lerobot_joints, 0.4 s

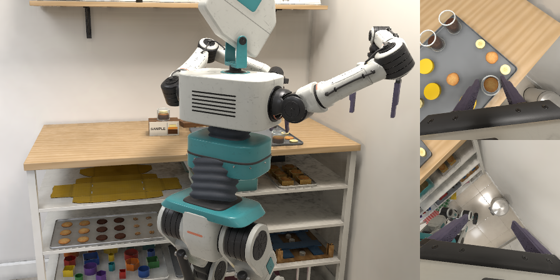R joints 2 119 19 108 125 -98 25, 340 -399 234, 0 0 -100, 0 -100 0, 128. L joints 116 12 -116 93 -85 67 85, 527 33 70, 34 3 -94, 11 -99 1, 61. Torso joints 315. Base. Camera -1274 -777 560, 81 53 -27, 55 -84 1
{"right_j1.pos": 1.6, "right_j2.pos": 119.4, "right_j3.pos": 18.8, "right_j4.pos": 107.6, "right_j5.pos": 124.5, "right_j6.pos": -98.2, "right_j7.pos": 24.8, "right_grip.pos": 100, "left_j1.pos": 116.2, "left_j2.pos": 12.0, "left_j3.pos": -116.3, "left_j4.pos": 93.4, "left_j5.pos": -85.0, "left_j6.pos": 66.6, "left_j7.pos": 84.7, "left_grip.pos": 48, "t1.pos": 315.4, "forward.pos": 0.0, "left.pos": 0.0, "turn_left.pos": 0.0}

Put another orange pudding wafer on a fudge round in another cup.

{"right_j1.pos": 1.5, "right_j2.pos": 119.5, "right_j3.pos": 18.8, "right_j4.pos": 107.6, "right_j5.pos": 124.6, "right_j6.pos": -98.2, "right_j7.pos": 24.8, "right_grip.pos": 100, "left_j1.pos": 116.1, "left_j2.pos": 13.4, "left_j3.pos": -115.4, "left_j4.pos": 92.6, "left_j5.pos": -85.8, "left_j6.pos": 65.3, "left_j7.pos": 76.9, "left_grip.pos": 48, "t1.pos": 315.4, "forward.pos": -0.1, "left.pos": 0.0, "turn_left.pos": 0.0}
